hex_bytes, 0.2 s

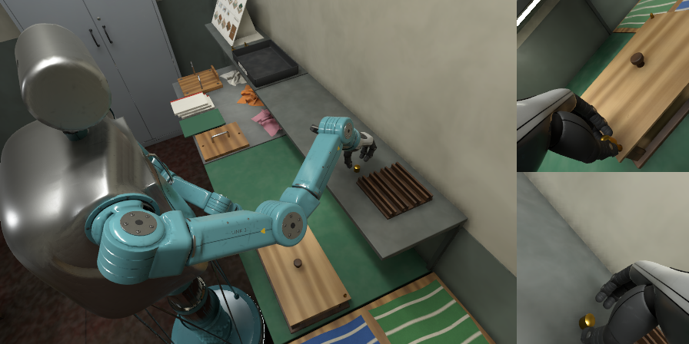R 223 699 662, 3 100 2, 86 -4 52, 40, tips 15 19 125, 21 73 125, 4 74 125. L -123 941 566, -6 100 0, -97 -6 -23, 9, tips 15 -37 126, 20 -61 125, 3 -62 126. Base. Camera 1064, -9 73 68, 99 12 0

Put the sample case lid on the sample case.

7ED7F9830800800800AE67FF8337F97FA7D98007FF7E680180580B835800800800FFF800800800800800800800800800800800800
